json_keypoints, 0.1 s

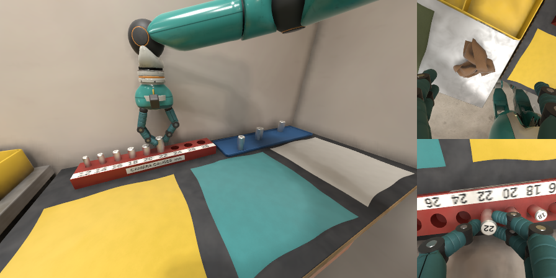R 524 -230 909, 1 2 -100, 40 92 2, 12, tips 0 -15 144, 12 15 146, -12 14 146. L 425 224 1142, -1 0 -100, 0 -100 0, 126, tips 0 75 145, 12 -74 147, -12 -74 147. Base. Head -46 25. Camera 172 -66 1077, 63 -65 -42, -72 -70 0
{"right": {"points": [522.6, -232.4, 1029.1, 517.4, -244.7, 908.8, 530.3, -215.2, 909.5], "thumb": [0.0, -14.7, 144.5], "index": [11.5, 14.9, 145.7], "middle": [-11.5, 14.3, 146.0]}, "left": {"points": [426.0, 224.8, 1262.1, 425.4, 151.3, 1142.4, 425.4, 297.4, 1141.9], "thumb": [0.0, 75.1, 145.4], "index": [11.5, -74.0, 146.6], "middle": [-11.5, -74.0, 146.6]}, "base": [0.0, 0.0, 0.000], "head": [-0.801, 0.435]}

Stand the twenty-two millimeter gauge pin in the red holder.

{"right": {"points": [522.6, -232.5, 1026.3, 519.9, -239.1, 906.1, 527.9, -220.8, 906.6], "thumb": [0.0, -5.0, 140.5], "index": [11.5, 6.6, 142.8], "middle": [-11.5, 5.8, 143.1]}, "left": {"points": [425.9, 224.9, 1262.2, 425.3, 151.4, 1142.5, 425.3, 297.5, 1141.9]}, "base": [-0.2, 0.1, 0.000]}
